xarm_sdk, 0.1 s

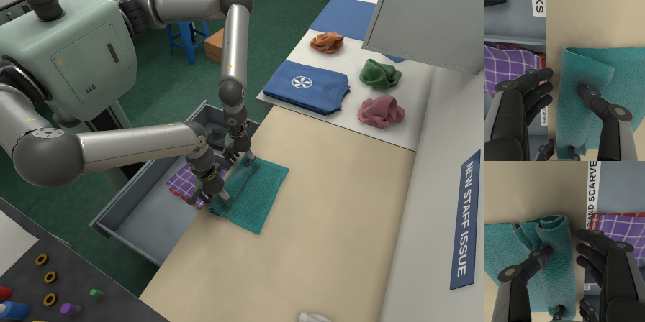R 523 -58 811, 5 2 -100, -100 1 -5, 33, tips 0 -26 145, 23 25 147, 0 25 147, -23 25 147. L 517 119 810, 2 -1 -100, 100 0 2, 34, tips 0 27 145, 23 -25 147, 0 -25 147, -23 -25 147. Base. Camera 833 -357 1592, -32 49 -81, 87 49 -4
right.set_servo_cartesian([522.6, -57.7, 810.8, -177.1, 1.3, -90.4])
right.set_gripper_position(220)
right.move_thumb(0.0, -25.6, 144.8)
right.move_index(23.0, 24.7, 146.7)
right.move_middle(0.0, 24.7, 147.0)
right.move_ring(-23.0, 24.8, 146.8)
left.set_servo_cartesian([517.3, 118.6, 809.9, 178.7, 0.9, 90.0])
left.set_gripper_position(231)
left.move_thumb(0.0, 27.4, 144.7)
left.move_index(23.0, -24.6, 146.7)
left.move_middle(0.0, -24.6, 147.2)
left.move_ring(-23.0, -24.8, 146.8)
base.move(0.0, 0.0, 0.0)

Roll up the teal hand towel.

right.set_servo_cartesian([523.0, -57.4, 809.7, -177.2, 1.3, -90.4])
right.set_gripper_position(234)
right.move_thumb(0.0, -27.2, 145.2)
right.move_index(23.0, 24.9, 146.7)
right.move_middle(0.0, 24.9, 146.9)
right.move_ring(-23.0, 24.9, 146.7)
left.set_servo_cartesian([517.3, 118.8, 808.0, 179.0, 0.9, 90.0])
left.set_gripper_position(218)
left.move_thumb(0.0, 25.3, 145.7)
left.move_index(23.0, -24.7, 146.7)
left.move_middle(0.0, -24.8, 147.1)
left.move_ring(-23.0, -24.9, 146.7)
